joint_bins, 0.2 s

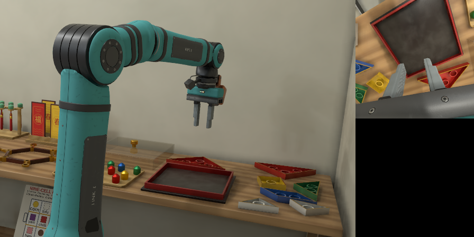R joints -2 -2 96 0 86 -3, 638 25 215, 0 1 -100, -8 100 1, 34. Camera -536 -620 468, 83 53 -18, 54 -84 7

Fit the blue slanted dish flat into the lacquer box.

144 134 132 127 119 105 80
